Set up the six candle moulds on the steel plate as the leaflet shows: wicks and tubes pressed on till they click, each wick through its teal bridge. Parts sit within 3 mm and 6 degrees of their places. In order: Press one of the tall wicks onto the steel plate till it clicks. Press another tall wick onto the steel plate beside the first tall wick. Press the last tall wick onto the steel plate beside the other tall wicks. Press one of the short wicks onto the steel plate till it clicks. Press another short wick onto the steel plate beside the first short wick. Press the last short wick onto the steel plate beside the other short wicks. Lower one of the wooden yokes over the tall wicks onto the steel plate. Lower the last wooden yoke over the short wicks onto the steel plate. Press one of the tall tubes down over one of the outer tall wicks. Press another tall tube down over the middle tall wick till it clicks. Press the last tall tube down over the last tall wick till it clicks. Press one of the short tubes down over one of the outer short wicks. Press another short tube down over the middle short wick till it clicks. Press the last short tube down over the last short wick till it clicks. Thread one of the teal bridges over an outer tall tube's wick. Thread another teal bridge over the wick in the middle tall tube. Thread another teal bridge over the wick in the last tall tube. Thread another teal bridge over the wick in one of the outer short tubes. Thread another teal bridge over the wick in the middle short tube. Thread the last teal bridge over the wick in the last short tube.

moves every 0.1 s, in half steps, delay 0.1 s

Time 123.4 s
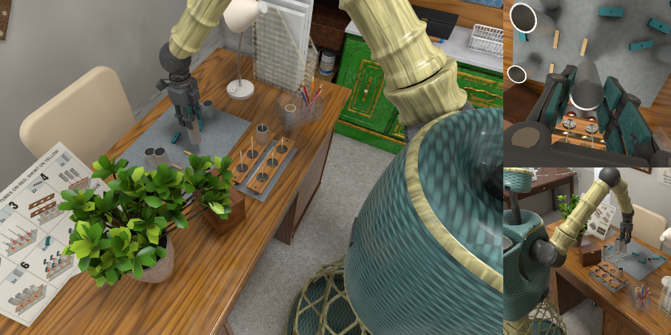C553 R444683441499600500551500586038e520537422

R595456483e573442489
R595458483e574446487
R596462485e575448486
R598464483e578452483
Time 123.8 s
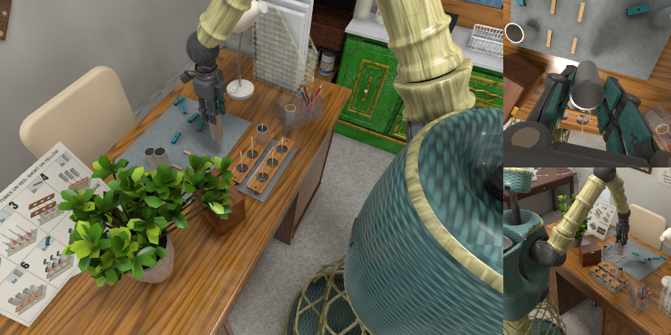C553 R465674437499600500551500586038e536524420

R596466482501500498500e578456483
R595474483e572462483
R580490487
R560510489
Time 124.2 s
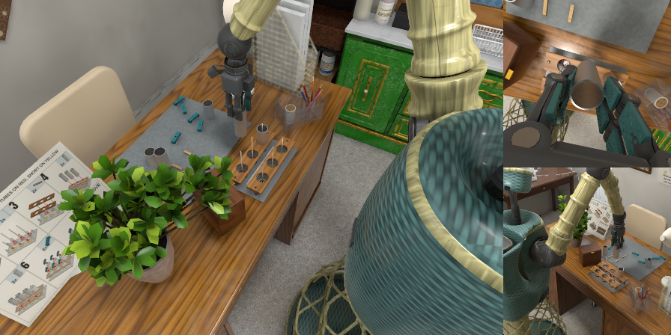C553 R485668434499600501552500586038e553514416

R531540494
R511564499
R500578500
R500576500
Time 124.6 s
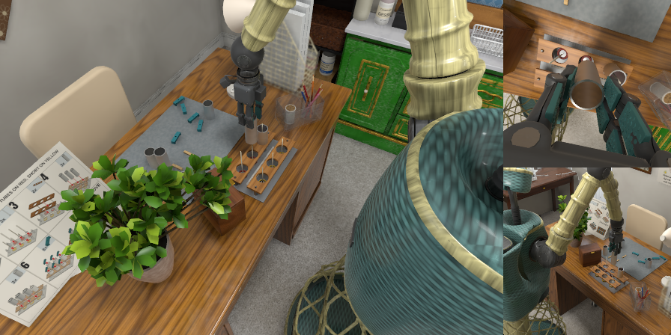C553 R491678433500600501551499586038e550515416

R501556498
R501532498
R501514498
R500504497
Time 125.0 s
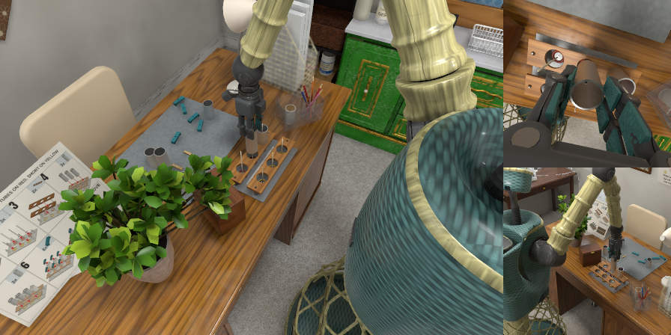C553 R491689433500600501552499586038e539522419

hold
hold
hold
R502508497
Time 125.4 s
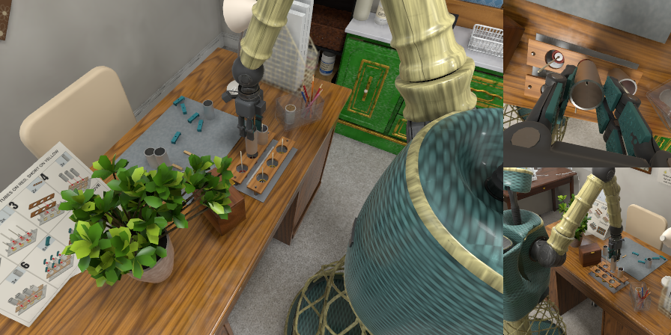C553 R491690433500600501551499586038e538522419

R504516495
R501520496
R500518497
R500514500
